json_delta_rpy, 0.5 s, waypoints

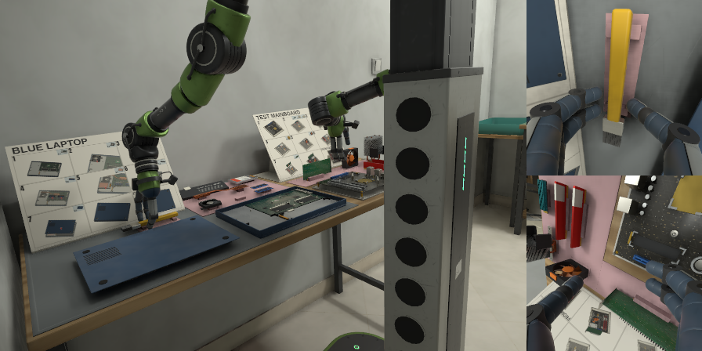R 291 -329 114, 3 -51 -86, -18 84 -50, 74, tips 0 -46 145, 12 45 147, -12 45 147. L 527 359 23, 28 5 -96, -94 20 -27, 28, tips 0 23 146, 12 -22 147, -12 -22 147. Base. Camera -351 770 343, 68 -69 -24, -73 -68 -9

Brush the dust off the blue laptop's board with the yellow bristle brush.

{"right": {"position": {"x": 0.5, "y": 0.1, "z": -0.1}, "thumb": {"thumb_x": 0.0, "thumb_y": -0.6, "thumb_z": 0.1}, "index": {"index_x": 0.0, "index_y": 0.2, "index_z": 0.4}, "middle": {"middle_x": 0.0, "middle_y": 0.3, "middle_z": 0.4}}, "left": {"position": {"x": 0.3, "y": 0.2, "z": -0.3}, "grip": 0.14, "thumb": {"thumb_x": 0.0, "thumb_y": -1.4, "thumb_z": -0.1}, "index": {"index_x": 0.0, "index_y": 10.3, "index_z": 0.1}, "middle": {"middle_x": 0.0, "middle_y": 10.3, "middle_z": 0.1}}, "base": {"forward": 0.1, "left": 0.0, "turn_left": 0.0}}
